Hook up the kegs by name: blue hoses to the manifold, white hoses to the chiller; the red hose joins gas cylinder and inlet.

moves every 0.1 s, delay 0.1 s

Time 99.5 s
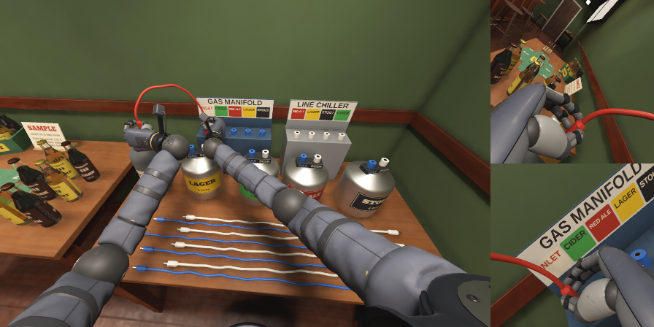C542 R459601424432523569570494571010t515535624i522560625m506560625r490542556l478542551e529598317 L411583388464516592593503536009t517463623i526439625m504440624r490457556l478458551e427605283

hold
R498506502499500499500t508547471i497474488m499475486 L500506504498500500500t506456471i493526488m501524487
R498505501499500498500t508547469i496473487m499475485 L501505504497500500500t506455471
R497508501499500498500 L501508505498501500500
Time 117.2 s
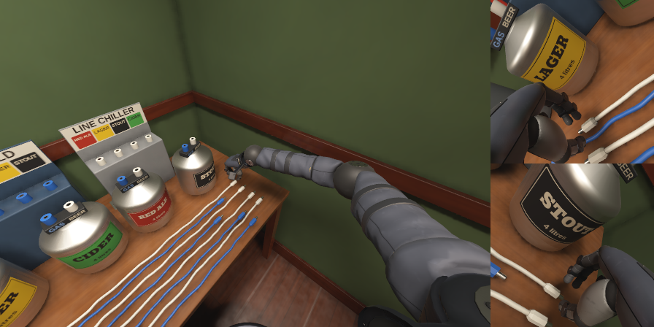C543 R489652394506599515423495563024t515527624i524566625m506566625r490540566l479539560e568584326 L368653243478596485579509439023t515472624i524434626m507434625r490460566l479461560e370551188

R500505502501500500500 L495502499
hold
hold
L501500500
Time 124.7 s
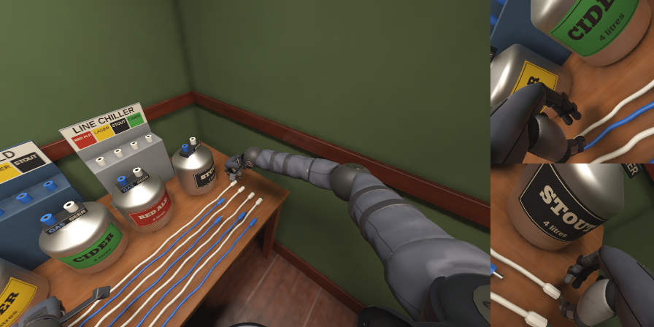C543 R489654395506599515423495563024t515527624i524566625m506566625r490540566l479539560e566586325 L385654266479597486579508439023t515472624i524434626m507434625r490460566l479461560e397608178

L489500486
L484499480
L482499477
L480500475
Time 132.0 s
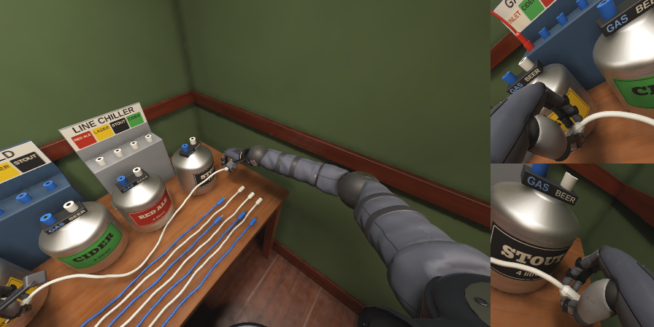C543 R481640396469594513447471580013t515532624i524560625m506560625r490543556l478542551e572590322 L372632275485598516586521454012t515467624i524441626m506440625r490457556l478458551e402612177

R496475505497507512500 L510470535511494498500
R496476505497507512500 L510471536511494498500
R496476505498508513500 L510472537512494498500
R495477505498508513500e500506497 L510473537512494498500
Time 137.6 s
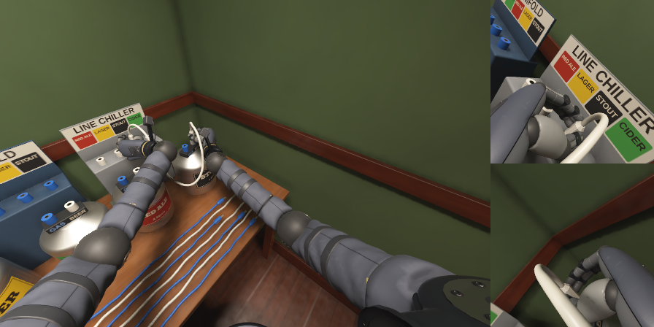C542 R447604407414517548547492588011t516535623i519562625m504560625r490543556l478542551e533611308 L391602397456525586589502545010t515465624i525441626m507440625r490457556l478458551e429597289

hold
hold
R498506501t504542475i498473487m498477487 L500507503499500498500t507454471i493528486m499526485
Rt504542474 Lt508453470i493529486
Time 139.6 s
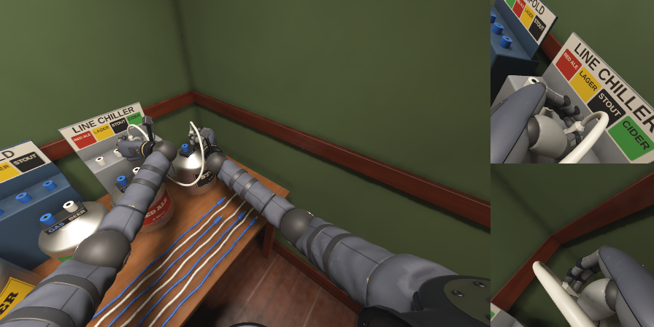C543 R448605406414518547547492588010t519536623i523562626m505560625r490543556l478542551e536610308 L392603395456527586589501545009t515464624i526441626m507439626r490457556l478458551e429598287

Lt508452469i492529485m497528484
hold
hold
R500498500 L500498500
R499499500 L500501500
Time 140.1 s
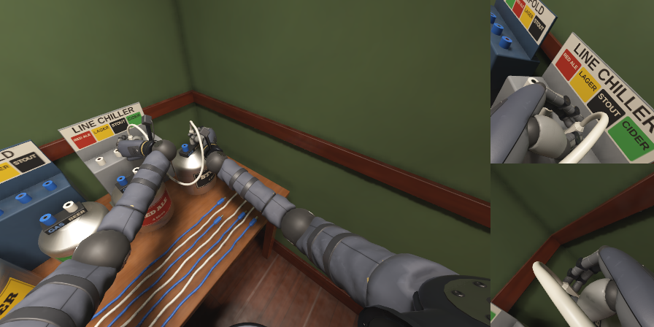C543 R448605406414518547547493588010t518536623i523562626m505560625r490543556l478542551e536610308 L392603395456527586589500546009t514464624i525442626m506440626r490457556l478458551e429598287

R499501500
R499502500
hold
hold
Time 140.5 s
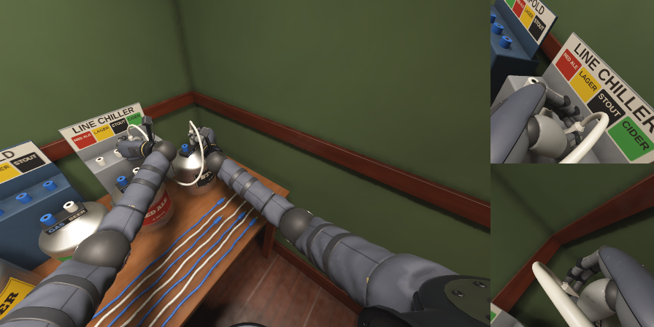C543 R448605407414518547547493588010t519536623i523562626m505560625r490543556l478542551e535610309 L391603395456527586589500545009t514464624i526441626m506440626r490457556l478458551e429598287

R500501500500500500500t502524489i499485495m500488494
R500500500t499500500i500499500m500499500
R500499500t500499500i500501500m500501500
Rt500498500i499503500m500503500
R500500500t500498500i499504500m500503500
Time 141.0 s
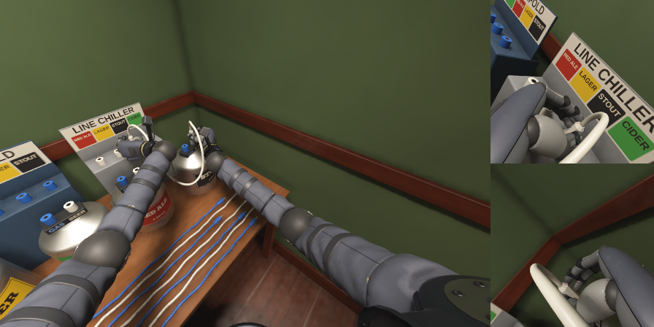C543 R448605406414518547547493588014t518533624i523564626m505561625r490543556l478542551e536610309 L391603395456526586589500545009t514464624i526441626m506440626r490457556l478458551e429598287

Rt499496500i500504500m500504500r500499502l500499501
Rt498495501i501501500m501503500r500498506l501497503
Rt498497501i501499499m501501500r500498506l500499504
R500500501498500502500t498498501m501500500r500497504l500499503
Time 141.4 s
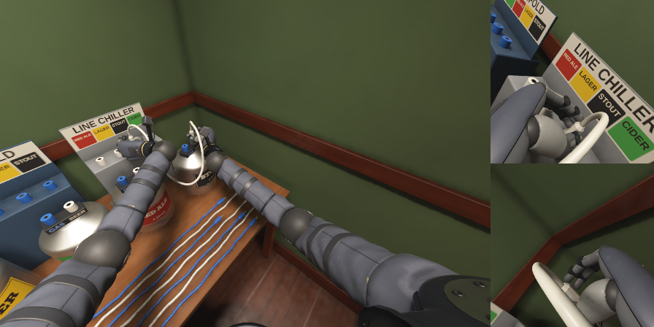C543 R448604406414518547547492588022t518530624i523568626m505566625r490542558l478541552e536610309 L392603395456526586589500545009t514464624i526441626m506440626r490457556l478458551e429598287

R501499502495500505500m501500500r500499504l500499505
R501499502495500505500t499500500r500501503
Rr500501503l501500504
hold
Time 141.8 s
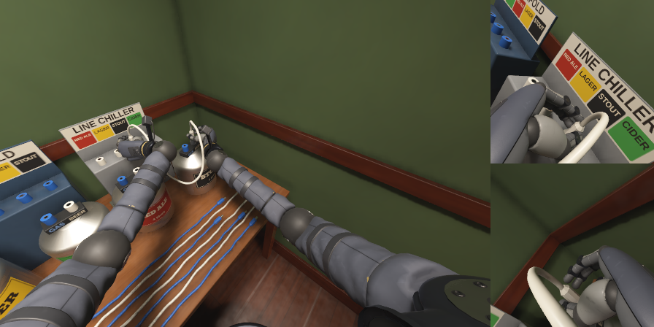C543 R448604407413516546547500588024t516528625i523566625m506566625r490540564l478539558e536610309 L392603395456526586589500545009t514464624i526441626m506440626r490457556l478458551e429598287

hold
Rt500505500i500496500m500495500
hold
Rt500505500i500495500m500495500
Rt499500500i500495500m500495500
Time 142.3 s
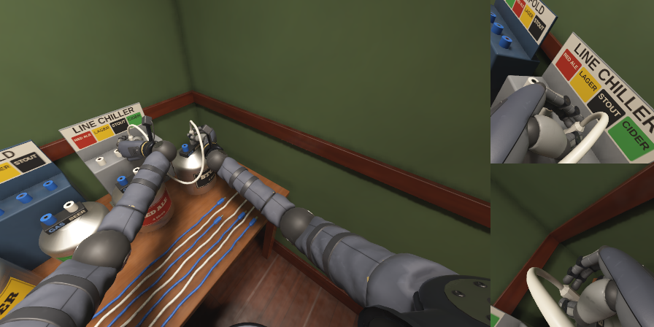C543 R448604407413516546547500588017t515531625i524563625m506562625r490540566l479539560e535610309 L391603395456526586589500545009t514464624i526441626m506440626r490457556l478458551e429598287

Ri500495500m500499500
Rt501511497i499497499m500496498l500500499
Rt503525491i499493497m499491495r500500497l500500498
Rt504535484i498487494m499485492l500500497
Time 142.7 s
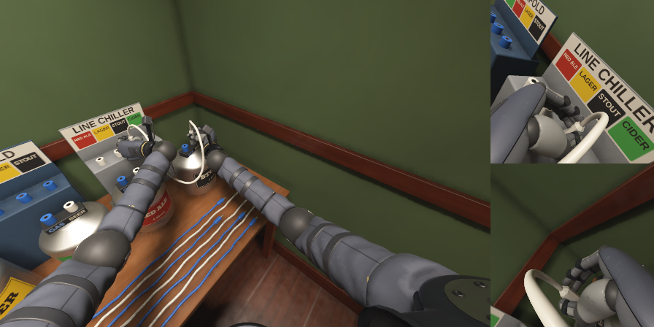C543 R448604407413516546547500588015t515530625i524560626m506560626r490540566l479539559e536610309 L391603395456526586589500545009t514464624i526441626m506440626r490457556l478458551e429598287

Ri498485494r500500497
Ri497484493m499484492r500500497l501500498
Rl501501498
Rr499500497l501501498
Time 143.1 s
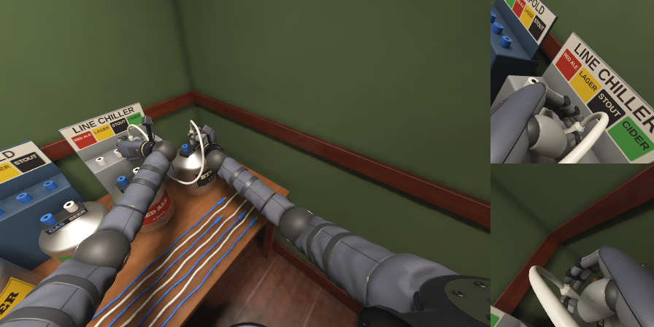C543 R448604407413516546547500588012t516534624i524560625m506560625r491540562l479539557e535610309 L391603395456526586589500545009t514465624i526441626m506440626r490457556l478458551e429598287

Ri497484494l500500498
Rt504531486r500501497l500500498
hold
Rr500501498l500501498
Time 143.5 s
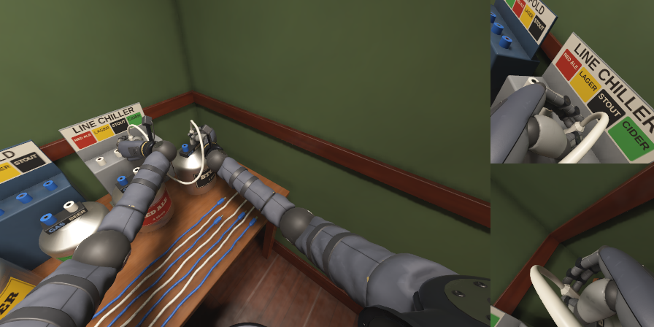C543 R448604407413516546547500588011t515534624i524561625m505560625r490540559l479540554e535609309 L391603395456526586589500545009t514465624i526441626m506440626r490457556l478458551e429598287

hold
R500501500501500499500t505539479i496479491m500480489r499501499
R498504499503500498500t507545472i496475488m500476486l500501499
R497507498503500497500t507546472r500501499e499501498
R497509498r500502499
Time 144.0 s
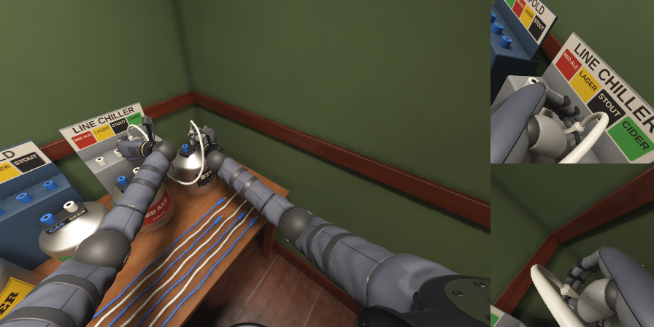C543 R448604407413516547547498588011t516534624i522561625m507560625r490542557l478541552e535610309 L391603395456526586589500545009t514464624i526441626m506440626r490457556l478458551e429598287

R497512498500500499500i498474487
R497513498t505545472
R497513498
R497513499
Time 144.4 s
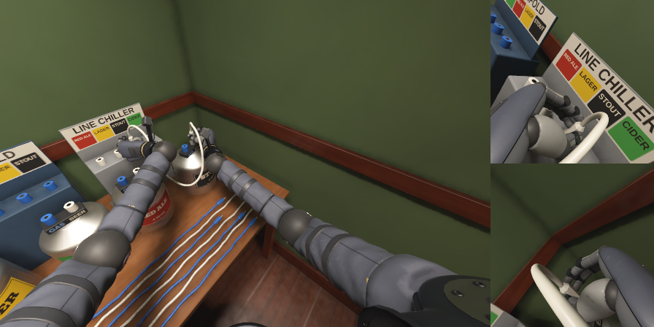C543 R447605407413516547547494588011t518535624i525561625m506560625r490543556l478542551e534610308 L391603395456526586589500545009t514464624i526441626m506440626r490457556l478458551e429598288

hold
R497512499t505545471i494475488
hold
R498510499
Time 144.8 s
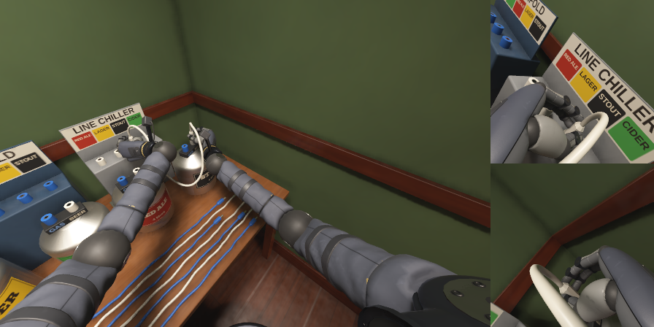C543 R447605407413515548547494588011t518535624i525561625m506560625r490543556l478542551e534611308 L391603396456526586589500545009t514464624i526441626m506440626r490457556l478458551e429598288

R499505500
R500500500
R500497500
R500496499
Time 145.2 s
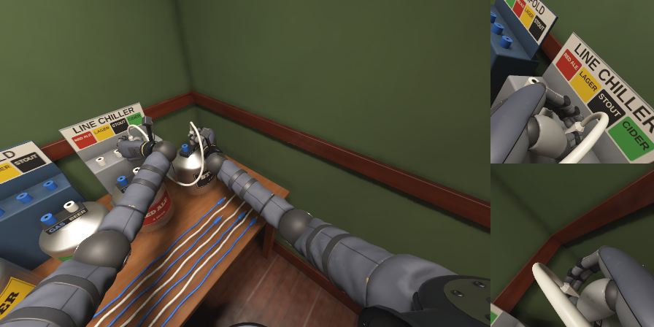C543 R448605407414516548547494588011t517536623i522562625m506561625r490543556l478542551e535610308 L392603395456526586589500545009t514464624i526441626m506440626r490457556l478458551e429598287

R500496499
hold
hold
R499497500
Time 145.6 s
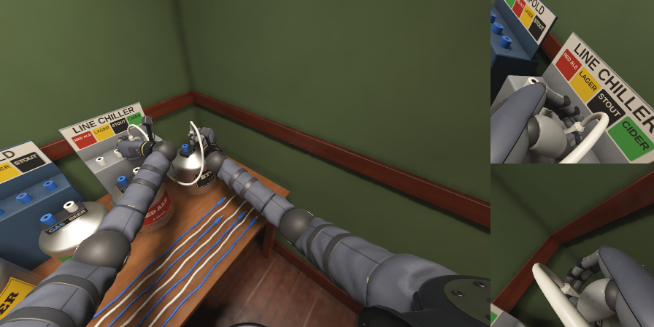C543 R448605406414517547547495588011t516536623i522562625m505561625r490543556l478542551e536610308 L392603395456526586589500545009t514465624i526441626m506440626r490457556l478458551e429598287

R499498501500500500500
R499499500500500497500
R498500500499500495500
R498504500
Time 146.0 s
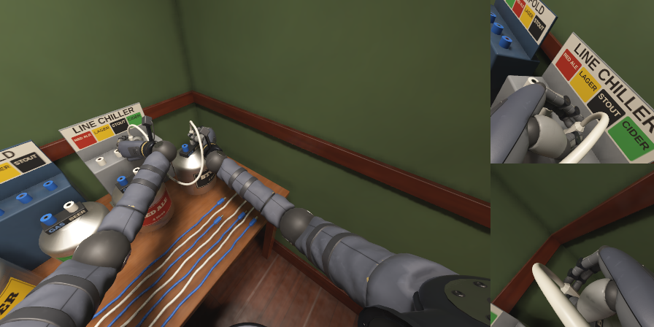C543 R448604407414519547547494588011t516536623i522562625m505560625r490543556l478542551e535609309 L392603395456526586589500545009t514464624i526441626m506440626r490457556l478458551e429598287

R498509499
R497513498499500499500
R497516498e499502498
R497518499
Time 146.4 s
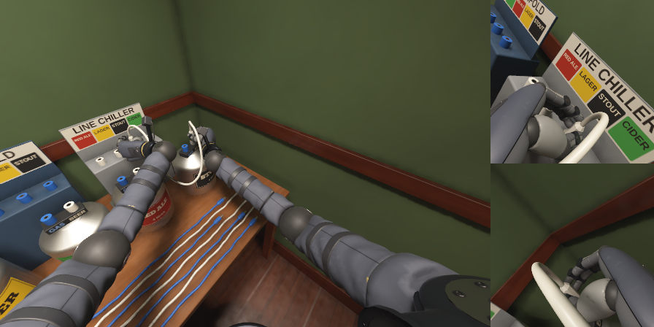C543 R447605407414521547547493588011t517536623i522562625m506561625r490543556l478542551e535609310 L391603395456527586589500545009t514464624i526441626m506440626r490457556l478458551e429598288

R497521499
R497523499
R497524499
hold
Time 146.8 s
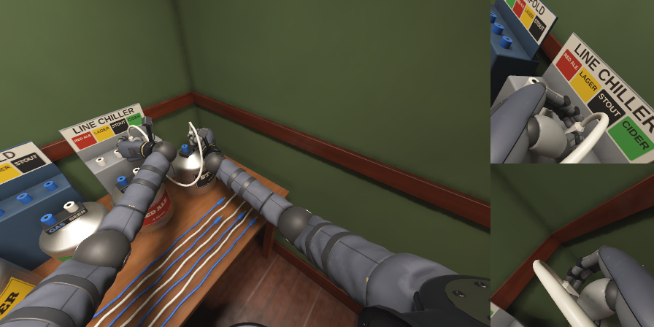C543 R447606407414520548547492588010t521537623i523563626m506561625r490543556l478542551e534609310 L391603396456526586589500545009t514464624i526442626m506440626r490457556l478458551e429598288

hold
hold
R499510500
R500500500
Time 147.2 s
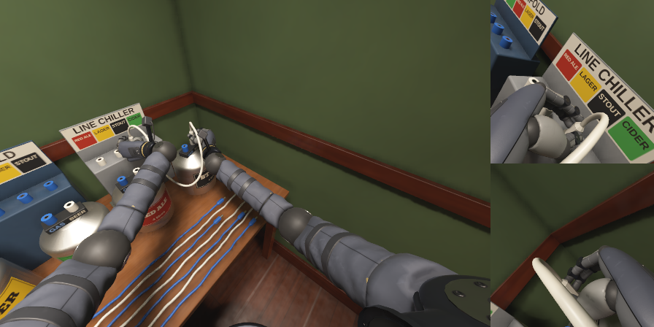C543 R447607407414520548547492588010t522538623i523564626m506561625r490543556l478542551e534609310 L391603396456526586589500545009t514464624i526442626m506440626r490457556l478458551e429598288

R500497500
R500495500
hold
hold
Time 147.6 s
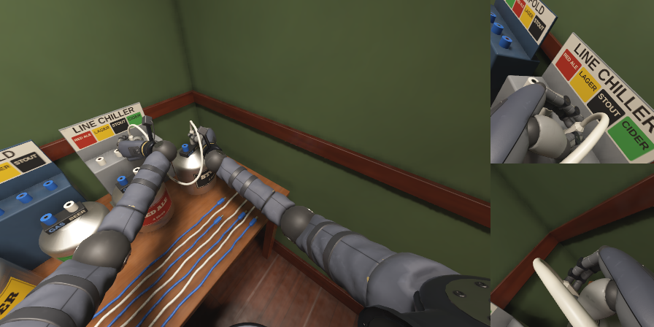C543 R448606407415523547547493588010t520537623i522563626m505561625r490543556l478542551e536609310 L392603395456526586589500545009t514464624i526442626m506440626r490457556l478458551e429598287

R500496500 L499501500
hold
Rt502534481i499479492m500481490
R500499500t500513495i500493498m500493497
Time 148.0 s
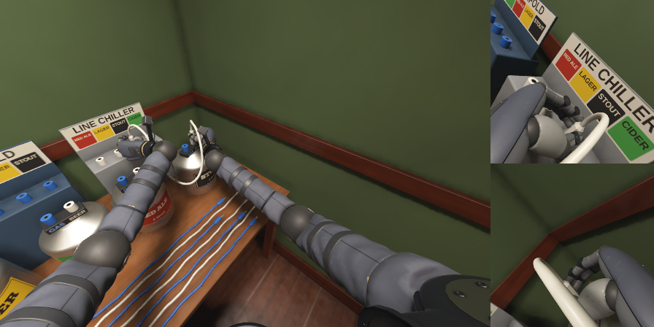C543 R448605407415522547547493588010t520537623i522563626m505561625r490543556l478542551e536609310 L392603395456526586589500545009t514464624i526442626m506440626r490457556l478458551e429598287

R500502499t500499500i499501500m499501500 L499501500
Rt499499500i499503500m499502500
R500503500500500500500t499498500i499503500m499503500
Rt499497500i499504500m499503500
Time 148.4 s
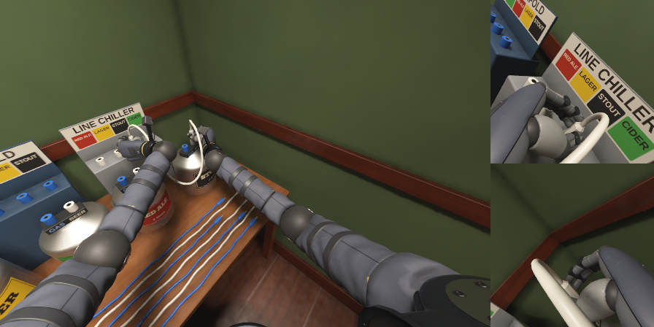C543 R447605407414522547547493588016t521534623i522566626m506564626r490543556l478542551e536609310 L392603395456526586589500545009t514464624i526442626m506440626r490457556l478458551e429599287

Ri499503500m499503500
Ri500499500m500501500
hold
Rt498497501i501498500r500498503l501498502
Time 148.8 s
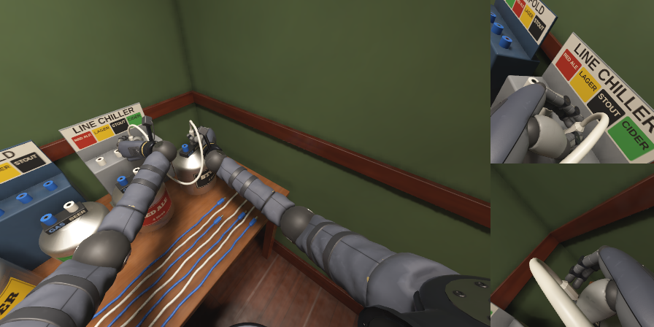C543 R447605407414522547547493588020t520532623i521568626m505566626r490543556l478542551e536609310 L392603395456526586589500545009t514464624i526442626m506440626r490457556l478458551e429598287

R500502500t497497501i502499500m501500500r500499503l500499503
Rt496497501r500498506l501498506
Rr500499504
Rt498499500l500500502
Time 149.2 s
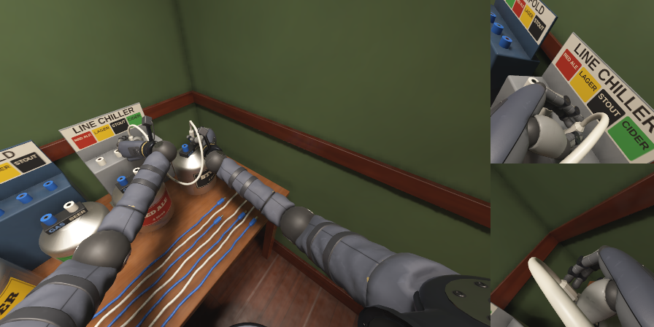C543 R448606407414522547547493588023t517529624i523566626m506566626r490541561l479540556e536609310 L392603395456526586589500545009t514464624i526442626m506440626r490457556l478458551e429598287

Rr500500502l500500502
R501498501499500503500r500500502
R502495501498500507500r500500502l501499502e503500501
R502495501498500508500r500500502
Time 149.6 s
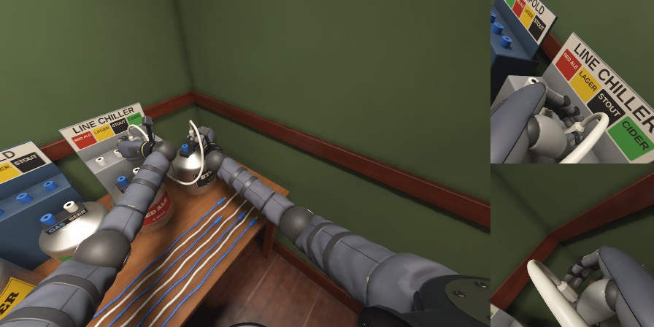C543 R448605407414521547547495588023t515528624i523566626m506566626r490541563l478539558e536609310 L392603395456526586589500545009t514464624i526442626m506440626r490457556l478458551e429598287

Rl500500501
R500500500499500501500
Rr500499501
hold
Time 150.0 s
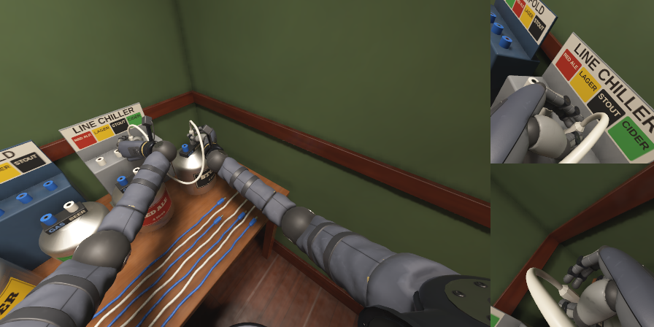C543 R448604407413516546547500588023t515528624i523566626m506566626r490541565l478539560e536609310 L392603395456527586589500545009t514464624i526442626m506440626r490457556l478458551e429598287

Rt500505500i500494500m500495500
hold
Ri500493500m500494500
Rt500499500i500493500m500494500
Ri500498499m500494500
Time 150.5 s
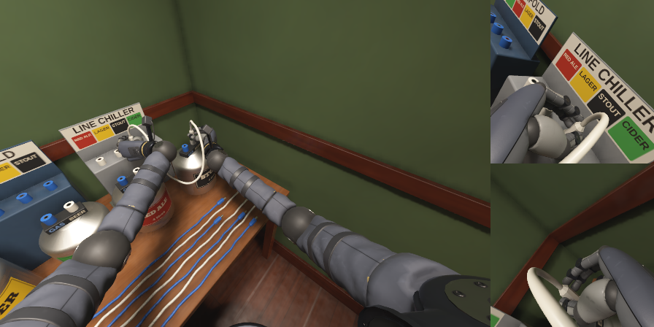C543 R448604407413516547547500588016t515531625i524561626m506561626r490540566l478539560e536609310 L392603395456527586589500545009t514464624i526442626m506440626r490457556l478458551e429598287

Rt501512497i499494498m500496498r500500499
Rt503526491i498491496m500493495r500500497l501500498
Rt504536485i497485494m499487492
Rt504535484i497483493m499486492r500500497l501500497
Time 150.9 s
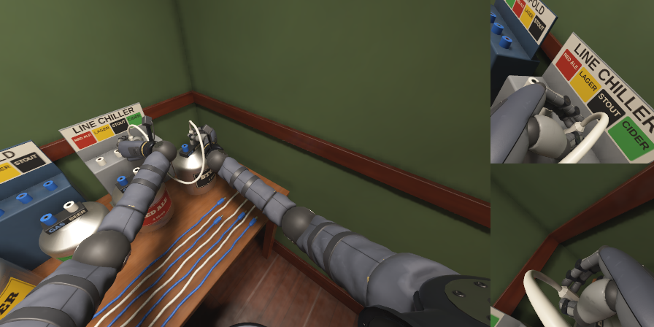C543 R448604407413516546547500588013t515531624i523559626m506559626r490540565l479539559e536609310 L392603395456527586589500545009t514464624i526442626m506440626r490457556l478458551e429598287

Rt504534485m499485492r500500497
Rr500500497l501500497
R499500501r500500497
R498500501r500500497l500500498
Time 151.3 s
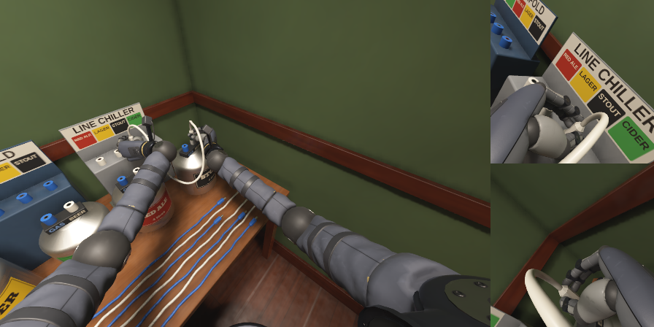C543 R448604407413516546547500588012t515532624i523559626m508559625r490540561l479539556e536609310 L392603395456527586589500545009t514464624i526442626m506440626r490457556l478458551e429598287

Rr500501497l500500498
hold
Rl500501498
hold
R499501501t506541478i496478490m497481490r499501499l500501499
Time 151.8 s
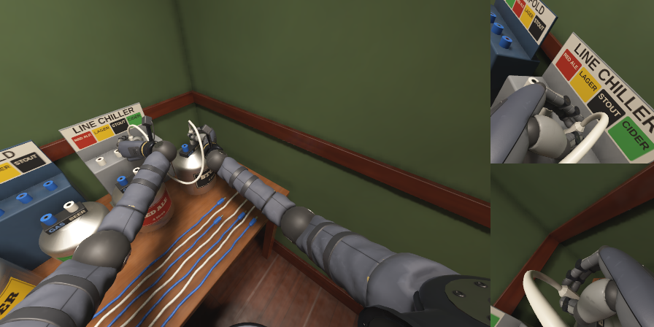C543 R448604407413516546547500588012t515532624i523559626m508559625r491540557l479539553e536609310 L392603395456527586589500545009t514464624i526442626m506440626r490457556l478458551e429598287

R499504500502500501500t508547471i496474487m497477487l500501499
R499506499503500502500t507548470m496477486r499501499
R499510499i491476488r500502499l500501499
R497512499i494473487 L499501501
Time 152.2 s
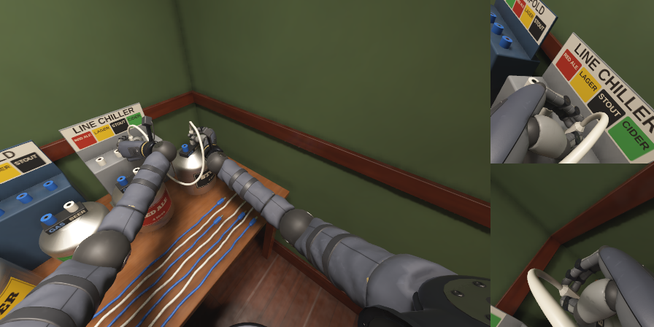C543 R448604407413513547547499588010t515534624i524559626m507559625r490541556l478541551e535610309 L391603395456527586589500545009t514464624i526442626m506440626r490457556l478458551e429598287

R497513498t508546471i494472486
R497514499
Rt507545472
hold
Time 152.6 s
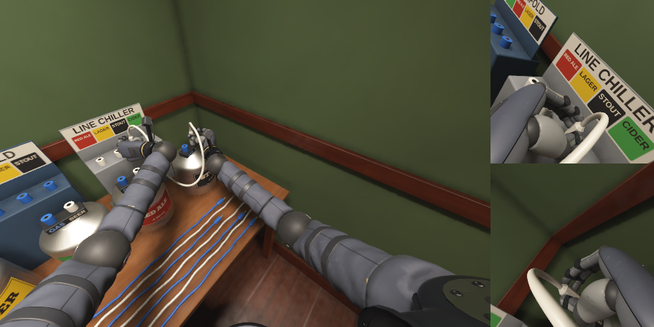C543 R447605407412511547547498588010t516534623i526560626m507560625r490543556l478542551e533611308 L391603395456526586589500545009t514464624i526442626m506440626r490457556l478458551e429599288

hold
R498512499499500500500
R498513499499500501500
R497515499
R497518499e500502498
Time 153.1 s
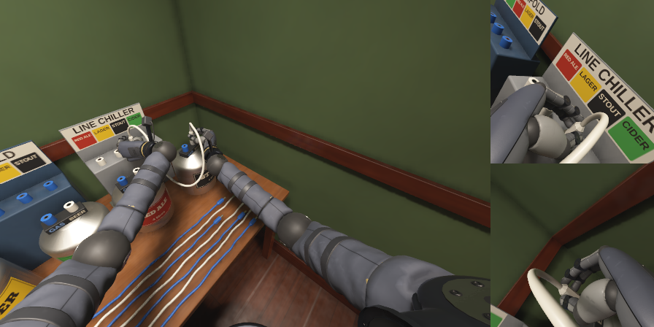C543 R448605407412510547547497588010t516534623i526560626m507560625r490543556l478542551e533612307 L391603395456526586589500545009t514464624i526442626m506440626r490457556l478458551e429599288

R497520499e500502499
R497521500498500499500e498502497
R496522500e499502498
R496522500e500502499
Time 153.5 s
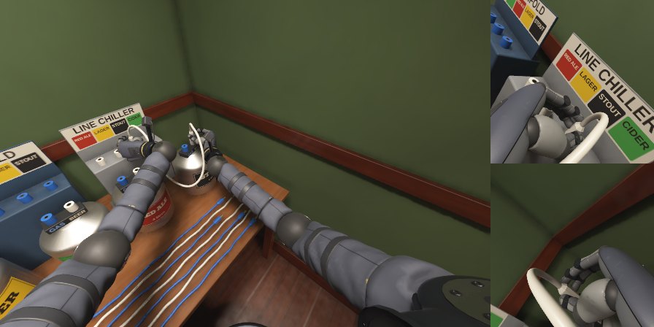C543 R447606407412508547547497588011t517535623i526560626m507560625r490543556l478542551e533612307 L391603396456526586589500545009t514464624i526442626m506440626r490457556l478458551e429598288

R497522500e500502498
hold
hold
hold
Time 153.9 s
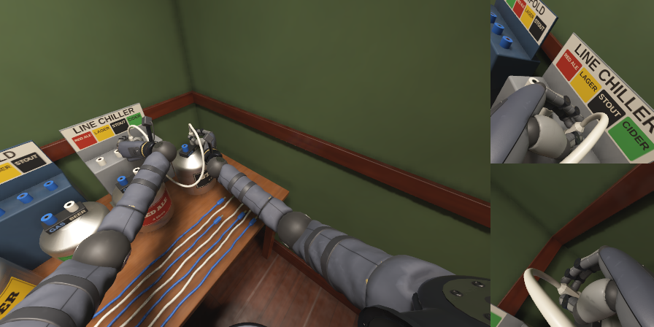C543 R447607407412508547547497588011t518535623i526560626m507560625r490543556l478542551e533611308 L391603396456526586589500545009t514464624i526442626m506440626r490457556l478458551e429599288

R499509500
R500500501
R500497501
R499495500t507546471i493473486
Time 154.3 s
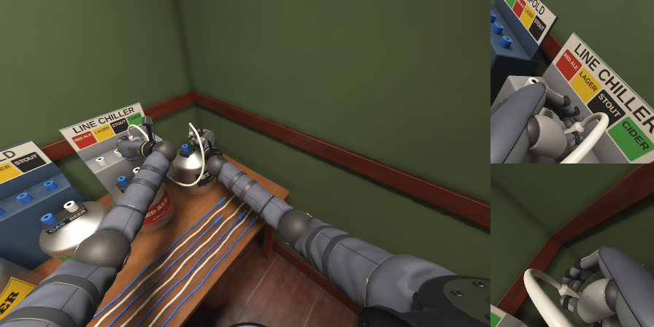C543 R448606407412510547547498588010t516534623i526559626m507560625r490543556l478542551e535611308 L392603395456526586589500545009t514464624i526442626m506440626r490457556l478458551e429598287

hold
R499496500
R500496500t508541477i495477489m499479488 L499501501
Rt507534483i496481492m499482491r500501499
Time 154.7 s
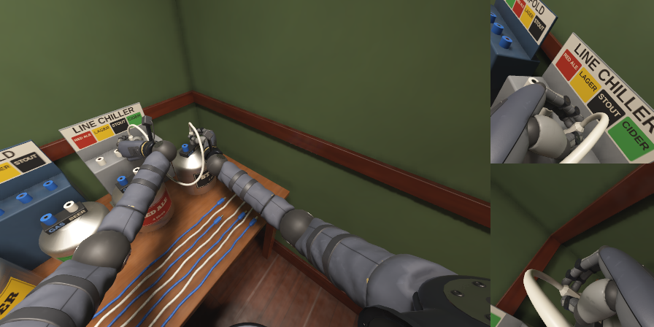C543 R448606407413511547547498588010t514534623i524559626m506560625r490543556l478542551e535610308 L392603395456526586589500545009t514465624i526442626m506440626r490457556l478458551e429599287

R499497500t508539479i495478490m500480489 L499501500
Rt508537481i496480491m500481490
Rt507543477i493476489m499477488
Rt508545475i490478490m501476487
